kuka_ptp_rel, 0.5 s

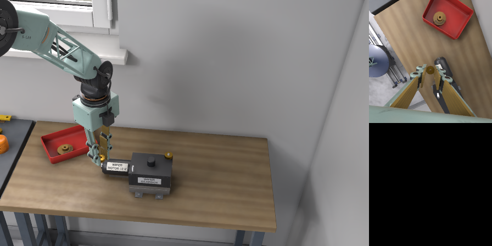R joints 22 44 94 1 42 -77, 799 -311 132, 0 1 -100, 81 -58 0, 26. Torso joints 143. Camera -290 -601 1237, 76 1 -65, 6 -100 5

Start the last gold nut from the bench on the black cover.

PTP_REL {A1 3.63, A2 -0.89, A3 -2.60, A4 -0.13, A5 3.66, A6 -42.89}
GRIP(0.0)
